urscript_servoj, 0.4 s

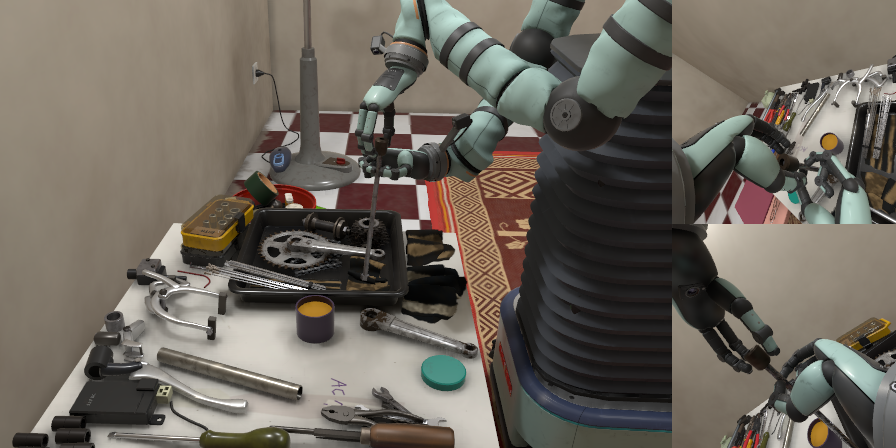R joints 31 11 -57 70 62 40 30, 492 79 605, 37 93 0, 93 -37 0, 0, tips 15 30 90, 17 44 91, 5 38 53. L joints 40 -1 -32 95 44 -163 161, 488 71 650, -1 -1 -100, -51 -86 1, 38, tips 13 -14 105, 18 -64 105, 3 -64 105. Torso joints 117. Camera 483 937 969, 7 -88 -46, -100 -8 0
servoj([0.5492, 0.2002, -0.9986, 1.2140, 1.0789, 0.7034, 0.5320]) # right
rq_move(255) # right
set_thumb([0.015, 0.030, 0.090]) # right
set_index([0.017, 0.044, 0.091]) # right
set_middle([0.005, 0.038, 0.053]) # right
servoj([0.6992, -0.0225, -0.5622, 1.6614, 0.7658, -2.8362, 2.8122]) # left
rq_move(135) # left
set_thumb([0.013, -0.014, 0.105]) # left
set_index([0.018, -0.064, 0.105]) # left
set_middle([0.003, -0.064, 0.105]) # left
set_torso([0.117])

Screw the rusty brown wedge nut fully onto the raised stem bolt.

rq_move(254) # right
set_thumb([0.016, 0.038, 0.086]) # right
set_index([0.017, 0.036, 0.086]) # right
servoj([0.6941, -0.0349, -0.5610, 1.6522, 0.7452, -2.8451, 2.8242]) # left
rq_move(134) # left
set_thumb([0.013, -0.013, 0.105]) # left
